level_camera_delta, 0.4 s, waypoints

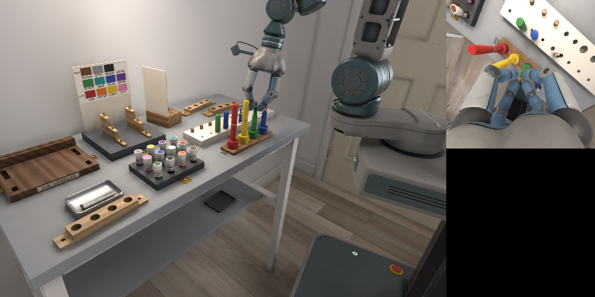R 110 290 807, -18 97 -19, 76 26 60, 15, tips 0 -19 158, 18 0 157, 0 16 156, -16 0 158. Base. Camera 408, 2 48 88, 100 -4 0

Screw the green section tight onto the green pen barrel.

R500498499518405519503t500499500i501500500m500502501r497500500 B500500500
